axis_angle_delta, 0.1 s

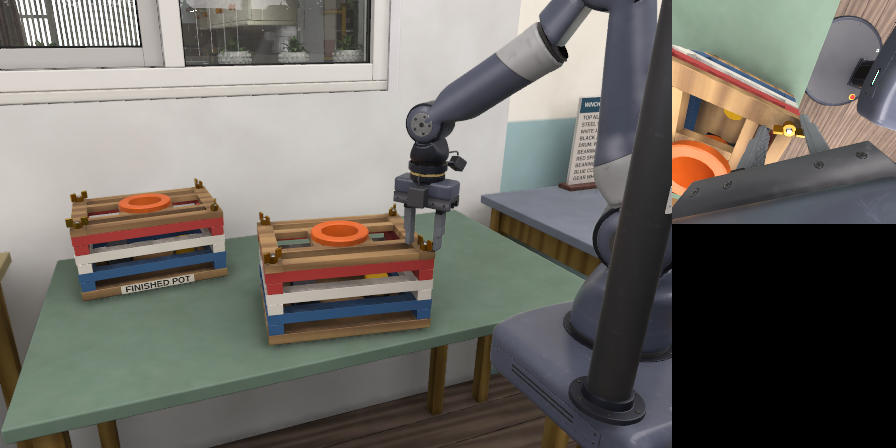R 342 201 184, 0 0 -100, -82 -57 0, 46. Base. Camera -453 674 549, 88 -33 -34, -35 -94 0

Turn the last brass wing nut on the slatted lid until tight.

position: -0.9 2.4 0.0; rotation: -0.01 0.04 1.00 7.0; gripper: 4.6
base: 0.0 0.0 0.0
